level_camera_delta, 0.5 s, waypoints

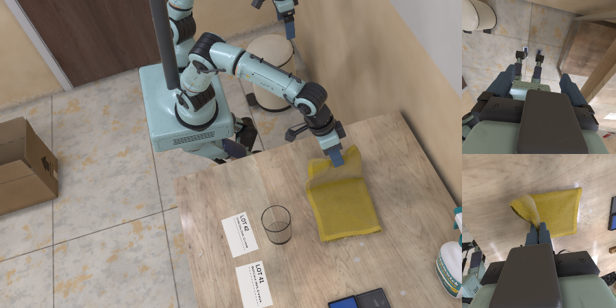R 71 1138 779, 24 95 -19, 17 -24 -96, 7. L -30 1100 1313, 0 100 0, 23 0 -97, 94. Camera 1267, -16 79 59, 98 19 0

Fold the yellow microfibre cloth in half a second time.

R513542404485500497498 L500500500
